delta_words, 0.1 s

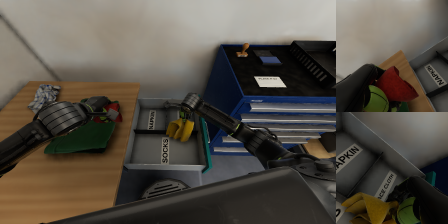R 83 621 389, -1 97 -26, 3 26 97, 0, tips 6 40 122, 22 51 123, 4 59 125, -12 51 121, -28 54 109. L -236 428 288, -1 99 13, 6 13 -99, 26, tips 15 -28 124, 21 -69 125, 4 -69 125, -13 -64 122, -28 -66 109. Base. Head -12 54. Camera 1388, 0 81 58, 100 0 0

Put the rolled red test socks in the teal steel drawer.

R down 13 away 20 tipaway 0 close 1t513527487i498489495m500491496r500498499l500500500 L right 0 close 1t500499500i500500500m500500500r500500500l500499500 B500500500 E501500
